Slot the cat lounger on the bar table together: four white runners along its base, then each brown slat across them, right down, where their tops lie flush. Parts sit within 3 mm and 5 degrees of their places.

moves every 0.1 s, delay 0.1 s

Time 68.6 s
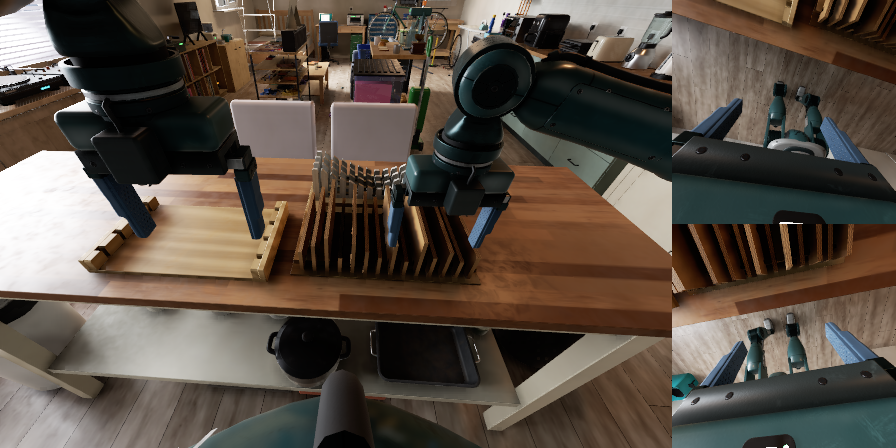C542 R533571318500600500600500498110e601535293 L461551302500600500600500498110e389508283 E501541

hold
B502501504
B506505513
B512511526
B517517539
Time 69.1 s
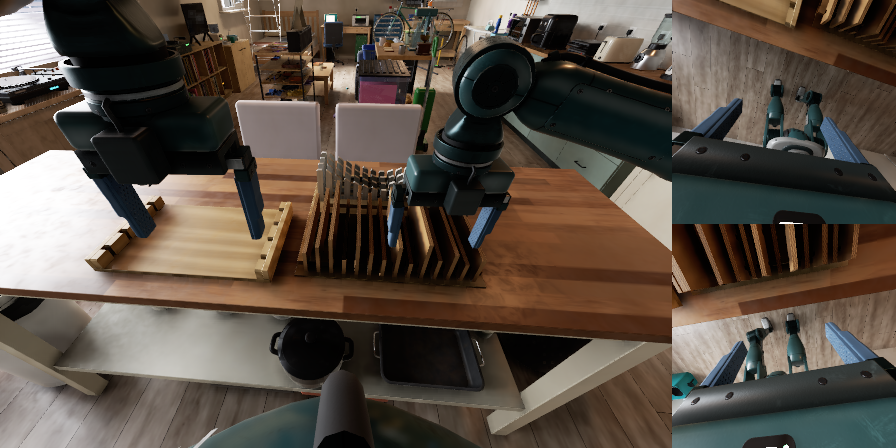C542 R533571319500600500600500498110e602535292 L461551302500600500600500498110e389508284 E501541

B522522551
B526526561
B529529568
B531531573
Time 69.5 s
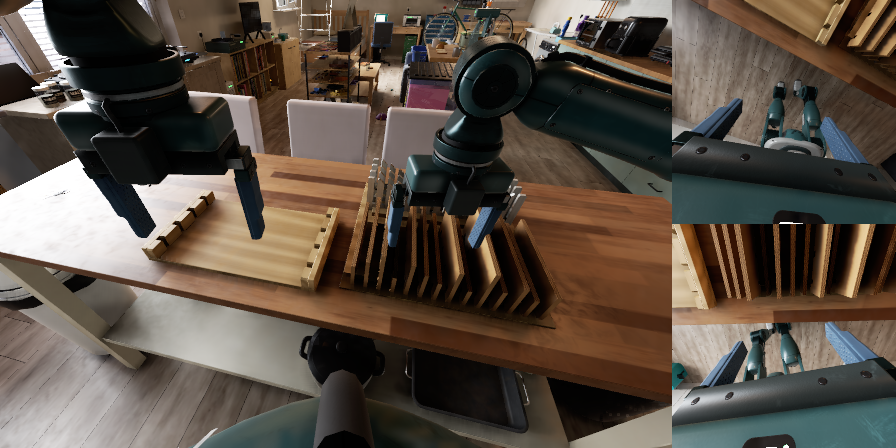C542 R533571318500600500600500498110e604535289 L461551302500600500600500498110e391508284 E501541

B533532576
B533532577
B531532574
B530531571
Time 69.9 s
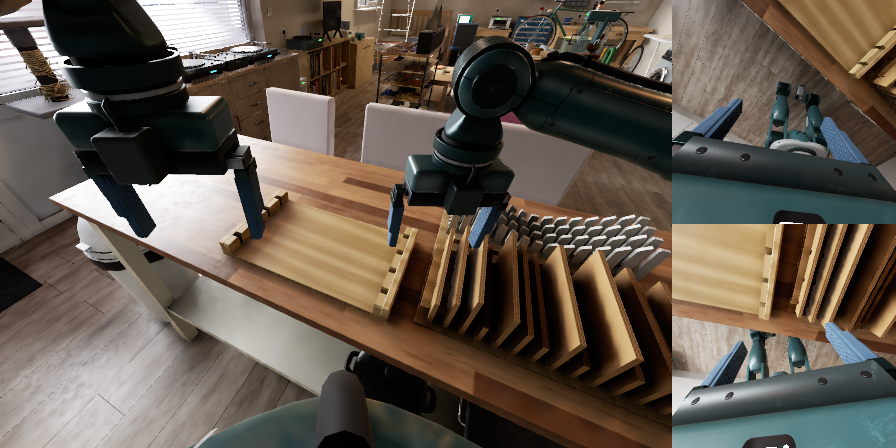C542 R533571318500600500600500498110e604535288 L461551302500600500600500498110e392508284 E501541

B527527563
B524523555
B519518544
B514513532
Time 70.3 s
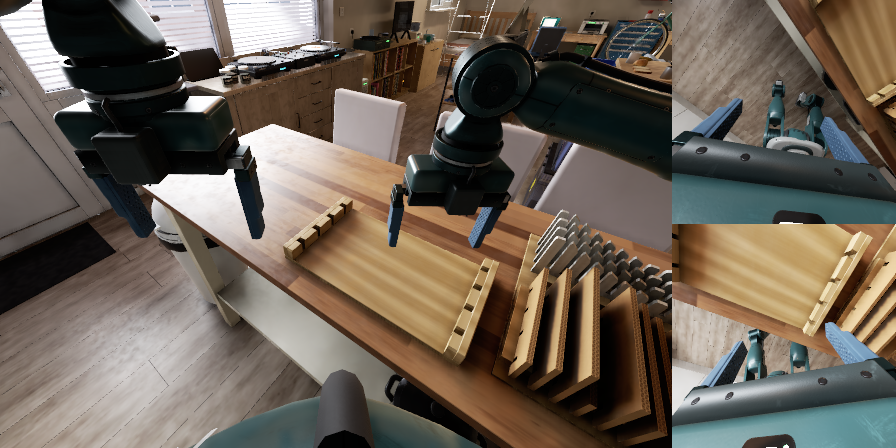C542 R533571318500600500600499498110e603535290 L461551302500600500600500498110e391508283 E501541

B508508520
hold
hold
hold
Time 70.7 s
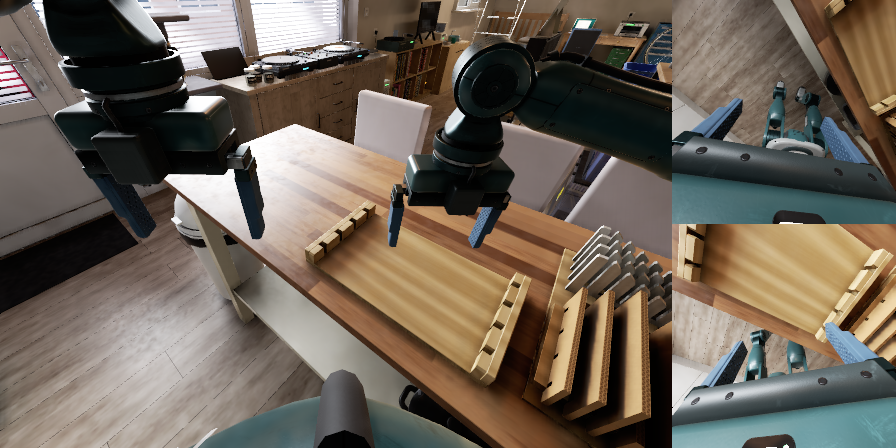C542 R533571318501600500600499498110e601535293 L461551302500600500600500498110e389508283 E501541

hold
hold
hold
hold
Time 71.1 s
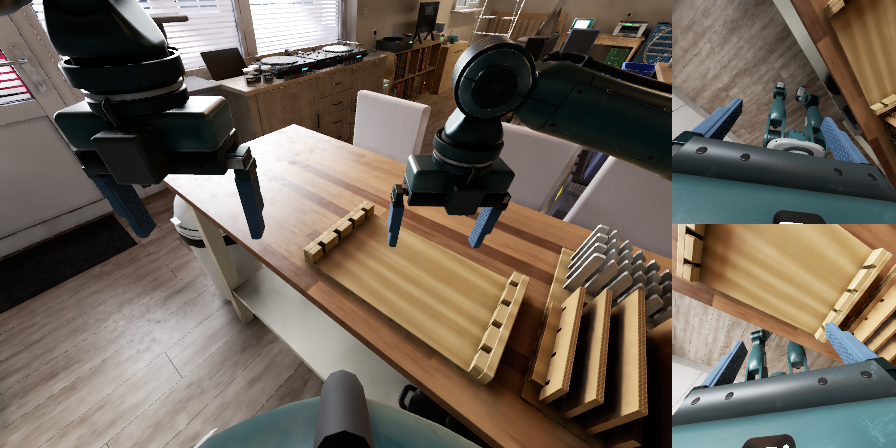C542 R533571318500600500600500498110e601535293 L461551302500600500600500498110e389508283 E501541

hold
E489502
E463506
E429511
E397516
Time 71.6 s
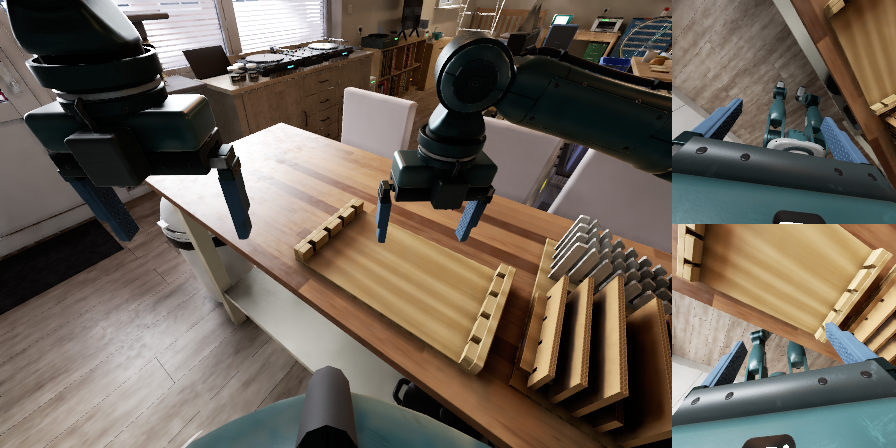C542 R526571321500600500600500506110e596534301 L455551299500600500600500506110e385508274 E497542

E378519
E373520
E386518
E413514
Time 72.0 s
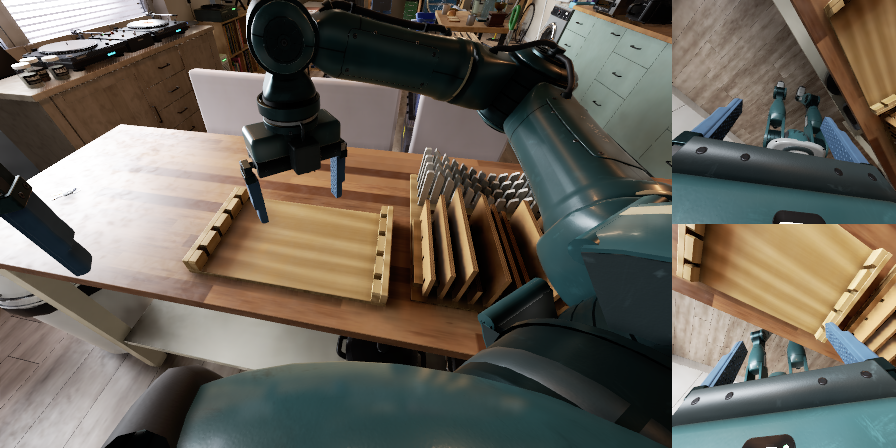C547 R477569325500600500585500553110e548533341 L426549272500600500585500553110e376506216 E468547

hold
hold
hold
hold
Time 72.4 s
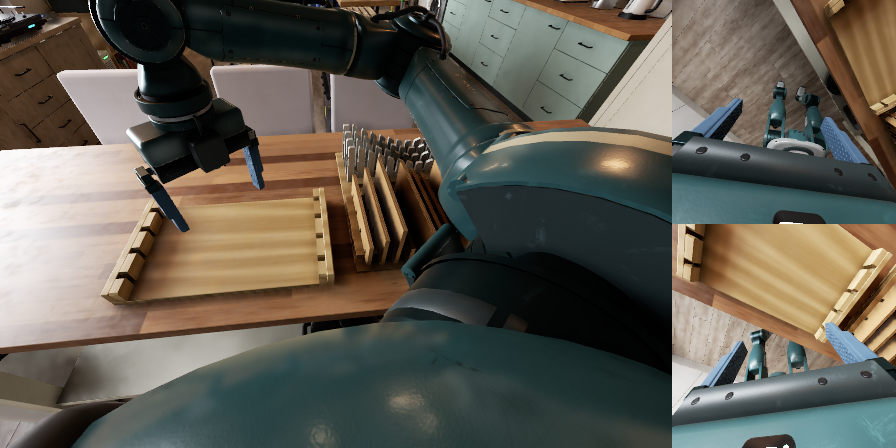C549 R456569318500600500570500571110e521532350 L418549255500600500570500571110e382505189 E455549

hold
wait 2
R505501504500499500460 L497500497
R511502509500497500460 L493500492
R521504517500494500460 L486500485
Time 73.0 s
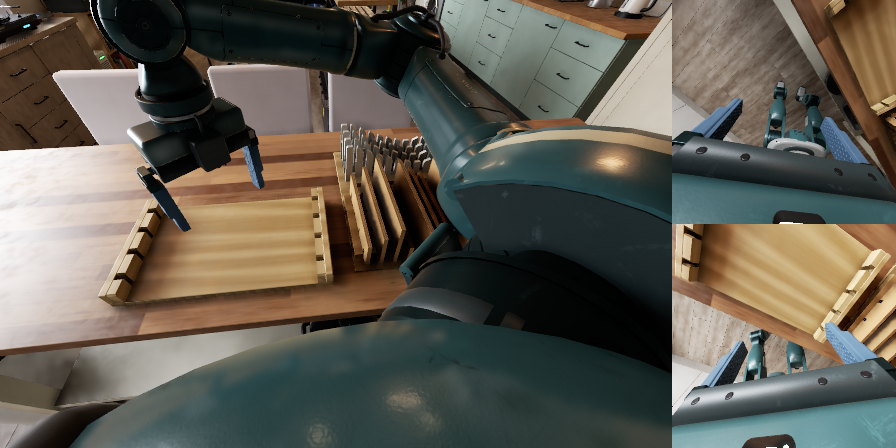C549 R457569319500600500569500572105e521532350 L417549254500600500570500571110e383506188 E454549

R530505524500492500460 L480500479
R537506530500490500460 L477500476
R541508534500489500460 L476500475
R543508535500488500460 L479500478
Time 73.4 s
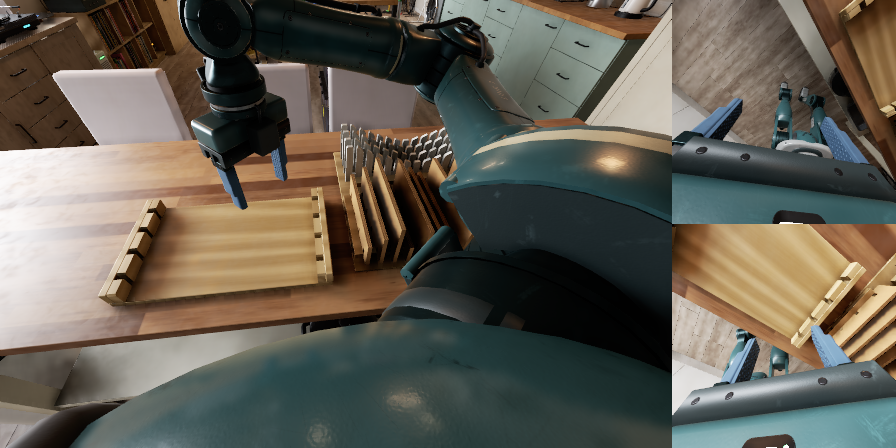C549 R472572332500600500557500582064e543536351 L407549243500600500570500572110e382513174 E454549

R543508534500489500460 L484500483
R543508535501489499467 L489500489
R542508535501488499500 L494500494500500500500
R542508535500488500500 L497500497
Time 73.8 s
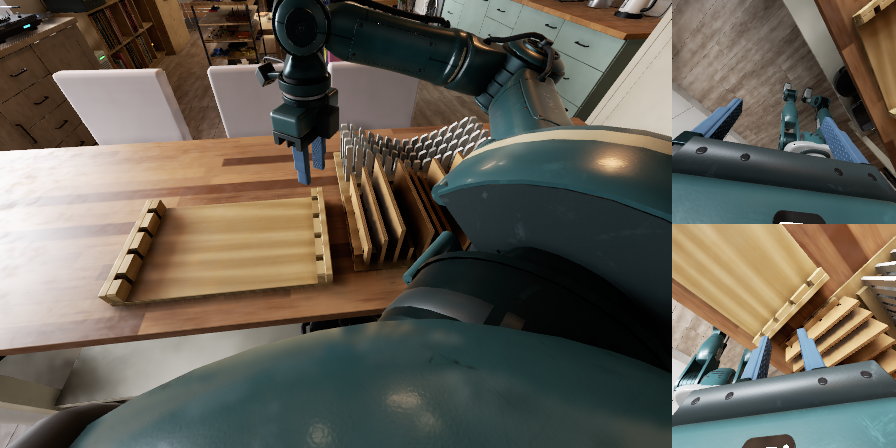C549 R489575345500600500545500590033e559538347 L402549238500600500570500572110e382516169 E454549

R542508534500489500500
R543507534501489499500
R542507534501488499500
R542508535500488500500
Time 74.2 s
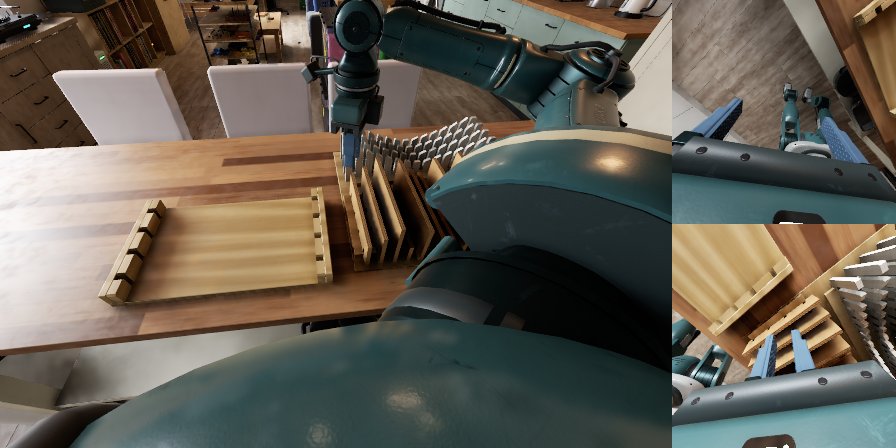C549 R507578359500600500529500596022e575539339 L402548238500600500570500572110e382516168 E454549

R542508535500488500500
R543508534500488499500
R542508534501489499500
R542510534501489499500
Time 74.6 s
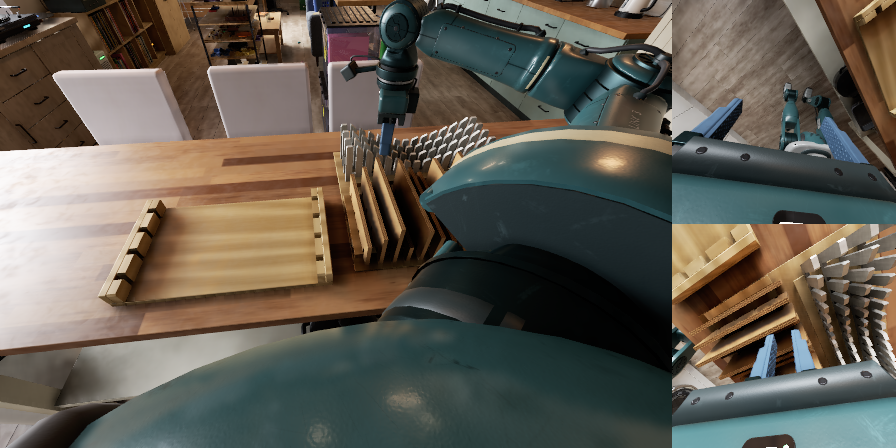C549 R525582374500600499512501599022e585538332 L402549238500600500570500572110e382516168 E454549

R541513533500489500500
R539517531500489500500
R534520528501490500500
R527520522501492499500
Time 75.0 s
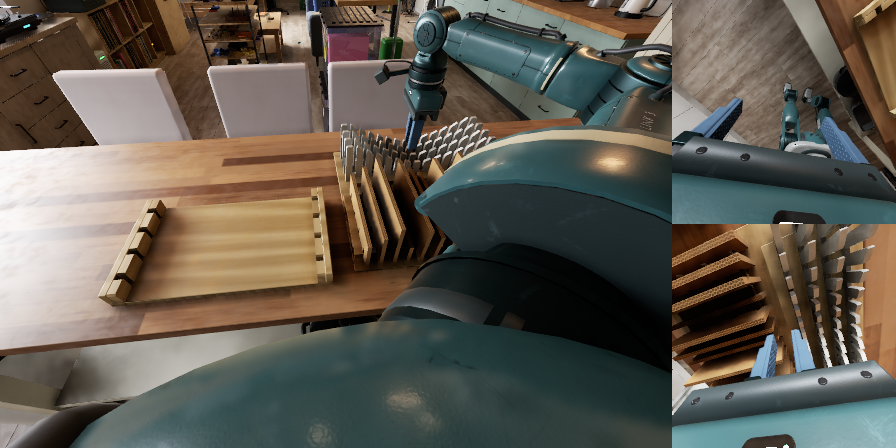C549 R542588387499600499496501600022e588538328 L402548238500600500570500572110e382516168 E454549

R519519515501495499500
R510515508501497500500
R504511504
R501505501500500500500
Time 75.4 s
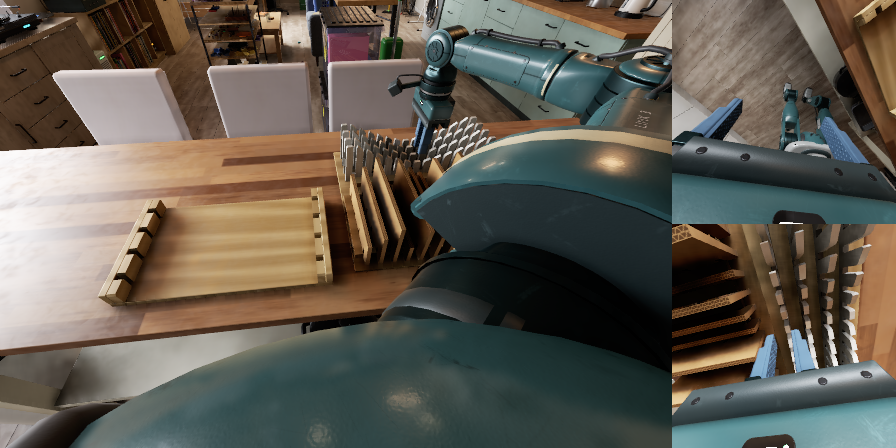C549 R549595393500600500489500599022e588538329 L402548238500600500570500572110e382516168 E454549

hold
R499500500
hold
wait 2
R501505501
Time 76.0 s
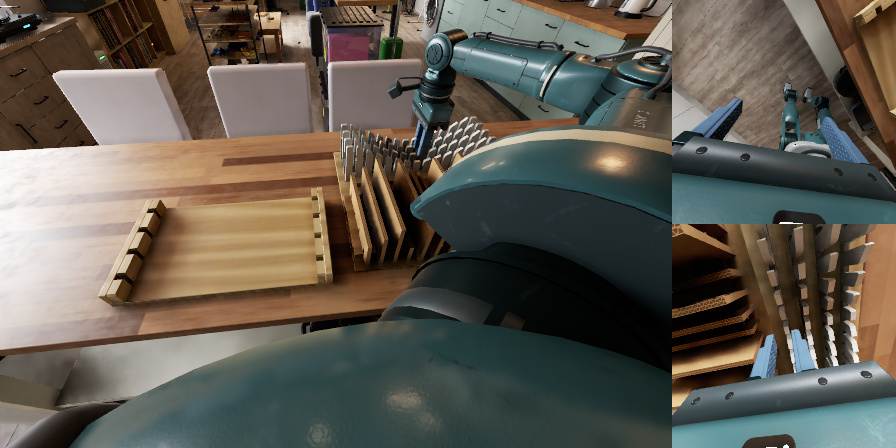C549 R549596393500600500489500599022e587538329 L402549238500600500570500572110e382516168 E454549

R502511502
R502517502500499500500
R502521502
R501522501
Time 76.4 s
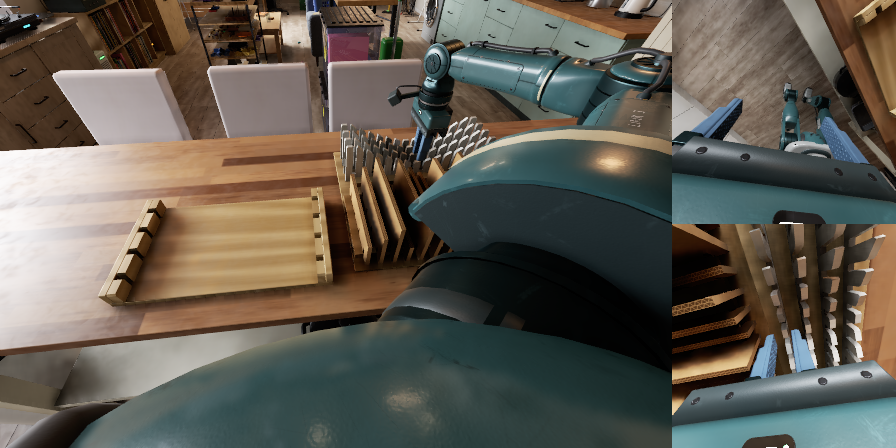C549 R550601394500600500489500599022e587538329 L402549238500600500570500572110e382516168 E454549

R500520501
R500515500
R500509500
R501504500
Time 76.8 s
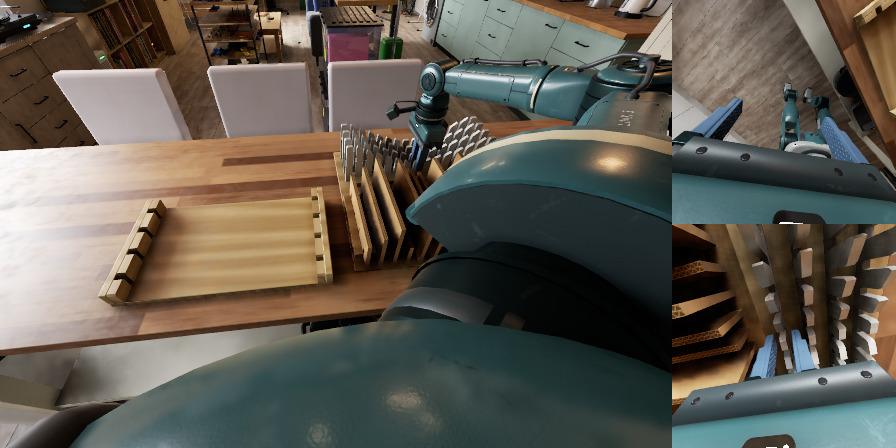C549 R550609394500600500489500599022e586539330 L402549238500600500570500572110e382516168 E454549

hold
R500500500
R500500500500500500478
hold
hold
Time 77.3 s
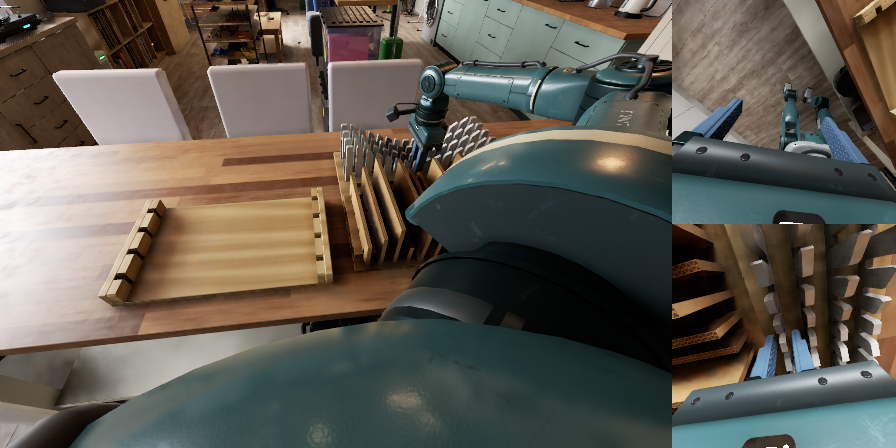C549 R550610394500600500489500599018e586539330 L402549238500600500570500572110e382516168 E454549

hold
hold
hold
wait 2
R500493500
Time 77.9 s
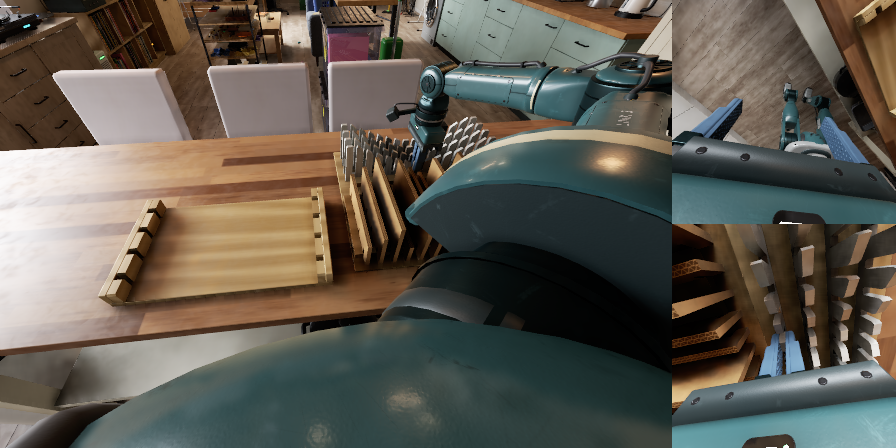C549 R550610394500600500489500599007e586539330 L402549238500600500570500572110e382516168 E454549

R499485500
R497472499
R492463497
R477465493
